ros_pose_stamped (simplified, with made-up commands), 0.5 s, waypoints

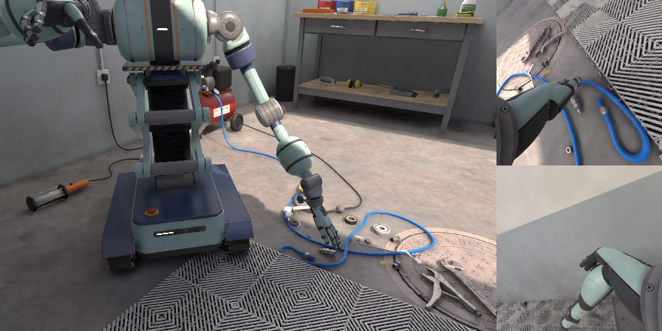R 552 -207 796, 74 36 -57, 56 -80 22, 96, tips 15 -12 123, 21 106 124, 4 106 125, -13 107 122. L 309 499 69, -23 -25 -94, -62 -71 34, 29, tips 56 -104 75, 27 -143 97, 5 -153 102, -18 -145 97. Camera 1337 -35 844, -89 23 -39, 24 97 3
right_pose: {position: {x: 0.5518, y: -0.2072, z: 0.7962}, orientation: {x: -0.827, y: -0.314, z: -0.464, w: 0.042}}
right_gripper: {position: 0.0960}
right_thumb: {thumb_x: 0.0149, thumb_y: -0.0120, thumb_z: 0.1231}
right_index: {index_x: 0.0211, index_y: 0.1057, index_z: 0.1242}
right_middle: {middle_x: 0.0039, middle_y: 0.1063, middle_z: 0.1253}
right_ring: {ring_x: -0.0125, ring_y: 0.1067, ring_z: 0.1216}
left_pose: {position: {x: 0.3089, y: 0.4991, z: 0.0688}, orientation: {x: 0.921, y: -0.348, z: -0.066, w: 0.159}}
left_gripper: {position: 0.0293}
left_thumb: {thumb_x: 0.0556, thumb_y: -0.1038, thumb_z: 0.0746}
left_index: {index_x: 0.0268, index_y: -0.1430, index_z: 0.0971}
left_middle: {middle_x: 0.0048, middle_y: -0.1532, middle_z: 0.1022}
left_ring: {ring_x: -0.0176, ring_y: -0.1448, ring_z: 0.0973}

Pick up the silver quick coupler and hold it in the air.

right_pose: {position: {x: 0.5521, y: -0.2073, z: 0.7962}, orientation: {x: -0.827, y: -0.314, z: -0.464, w: 0.042}}
left_pose: {position: {x: 0.3078, y: 0.4978, z: 0.0406}, orientation: {x: 0.926, y: -0.351, z: -0.058, w: 0.125}}
left_gripper: {position: 0.0297}
left_thumb: {thumb_x: 0.0559, thumb_y: -0.1035, thumb_z: 0.0750}
left_middle: {middle_x: 0.0048, middle_y: -0.1528, middle_z: 0.1029}
left_ring: {ring_x: -0.0180, ring_y: -0.1442, ring_z: 0.0975}
